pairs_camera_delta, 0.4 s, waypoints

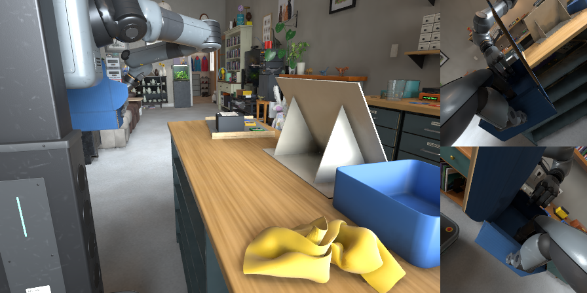R -422 -136 1155, 0 96 28, -97 7 -24, 4, tips 16 38 124, 25 58 124, 6 58 124, -14 57 121. L -618 -123 1101, 35 87 35, -90 42 -15, 5, tips 22 -25 125, 24 -49 120, 6 -45 74, -13 -40 67. Base. Camera 1096, -1 -96 -27

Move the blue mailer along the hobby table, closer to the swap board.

R: position x=+0 y=+0 z=+0 rotation rx=+0.0 ry=+0.0 rz=+0.2 grip=-4 thumb thumb_x=+4 thumb_y=+26 thumb_z=-11 index index_x=-1 index_y=-13 index_z=-5 middle middle_x=+0 middle_y=-6 middle_z=-2 ring ring_x=+0 ring_y=-3 ring_z=-1 | L: position x=+1 y=-1 z=+0 rotation rx=+0.0 ry=+0.1 rz=-0.1 grip=-5 thumb thumb_x=+2 thumb_y=-14 thumb_z=-3 index index_x=-1 index_y=+8 index_z=-5 middle middle_x=+0 middle_y=+1 middle_z=+1 ring ring_x=+0 ring_y=+0 ring_z=+0 | base forward=+48 left=+0 turn_left=-0.1
